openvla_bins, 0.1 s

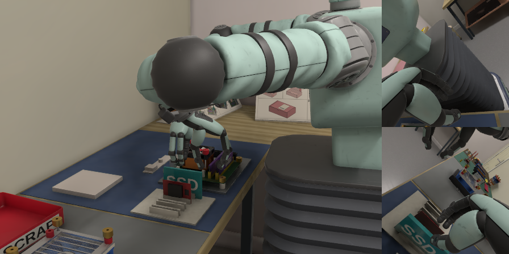R -22 75 996, 1 96 27, -38 25 -89, 20, tips 13 23 104, 20 55 105, 5 56 105. L 40 74 849, 2 96 28, -98 7 -19, 25, tips 12 -21 104, 20 -58 105, 6 -58 105. Base. Camera 449, 0 -96 -27

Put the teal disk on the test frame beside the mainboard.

128 129 128 129 128 127 63 128 128 128 128 128 128 128 128 128 127 133 127 128 127 128 78 128 128 128 128 128 128 128 128 128 128 128 128
